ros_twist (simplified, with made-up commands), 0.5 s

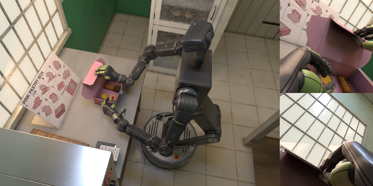R 612 2 987, 97 3 -24, 24 -1 97, 0, tips 15 39 124, 22 52 126, 5 53 124, -12 52 121, -27 51 108. L 499 110 873, 16 -94 -30, -97 -11 -20, 16, tips 15 -31 124, 24 -62 125, 6 -62 125, -10 -40 66, -22 -39 59. Base. Camera 205 826 2075, 8 -56 -83, -98 -20 4

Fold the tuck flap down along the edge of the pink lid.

right_twist: {linear: {x: -0.019, y: 0.001, z: 0.013}, angular: {x: -0.01, y: 0.04, z: 0.02}}
right_gripper: {position: 0.000}
right_thumb: {thumb_x: 0.000, thumb_y: 0.000, thumb_z: 0.000}
right_index: {index_x: 0.000, index_y: 0.000, index_z: 0.000}
right_middle: {middle_x: 0.000, middle_y: 0.000, middle_z: 0.000}
right_ring: {ring_x: 0.000, ring_y: 0.000, ring_z: 0.000}
right_little: {little_x: 0.000, little_y: 0.000, little_z: 0.000}
left_twist: {linear: {x: 0.000, y: 0.000, z: 0.000}, angular: {x: 0.00, y: 0.00, z: 0.00}}
left_gripper: {position: 0.016}
left_thumb: {thumb_x: 0.000, thumb_y: 0.000, thumb_z: 0.000}
left_index: {index_x: 0.000, index_y: 0.000, index_z: 0.000}
left_middle: {middle_x: 0.000, middle_y: 0.000, middle_z: 0.000}
left_ring: {ring_x: 0.000, ring_y: 0.000, ring_z: 0.000}
left_little: {little_x: 0.000, little_y: 0.000, little_z: 0.000}
cmd_vel: {linear: {x: 0.000, y: 0.000}, angular: {z: 0.000}}
